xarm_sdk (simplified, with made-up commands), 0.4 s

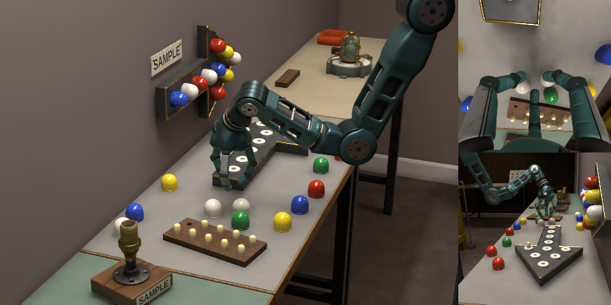R 485 110 76, 0 -1 -100, -88 48 -1, 33, tips 0 -25 152, 22 13 153, -22 12 153. Base. Camera -32 1691 887, 29 -87 -41, -95 -31 0
arm.set_servo_cartesian([484.6, 109.6, 75.6, -179.6, -0.6, -118.7])
arm.set_gripper_position(192)
arm.move_thumb(0.0, -25.0, 152.4)
arm.move_index(21.7, 12.5, 152.8)
arm.move_middle(-21.6, 12.5, 152.7)
base.move(0.0, 0.0, 0.0)

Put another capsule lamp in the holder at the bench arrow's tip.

arm.set_servo_cartesian([496.5, 209.2, 69.2, -180.0, 0.1, -111.8])
arm.move_thumb(0.0, -24.9, 152.4)
arm.move_index(21.6, 12.6, 152.9)
arm.move_middle(-22.0, 13.0, 151.9)
